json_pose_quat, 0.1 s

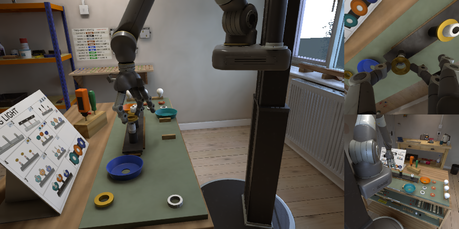R 466 306 161, 0 1 -100, -35 -94 -1, 46, tips 0 -38 175, 30 101 174, 0 31 177, -30 100 175. Base. Camera 124 1091 476, 21 -91 -35, -98 -21 -3
{"arm": {"position": [0.466, 0.306, 0.161], "rotation": [0.003, -0.984, 0.178, -0.001], "gripper": 0.046, "thumb": [0.000, -0.038, 0.175], "index": [0.030, 0.101, 0.174], "middle": [0.000, 0.031, 0.177], "ring": [-0.030, 0.100, 0.175]}, "base": [0.000, 0.000, 0.000]}

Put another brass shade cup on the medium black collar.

{"arm": {"position": [0.467, 0.305, 0.159], "rotation": [0.001, -0.984, 0.179, -0.002], "gripper": 0.031, "thumb": [0.000, -0.025, 0.172], "middle": [0.000, 0.010, 0.171], "ring": [-0.030, 0.099, 0.175]}}
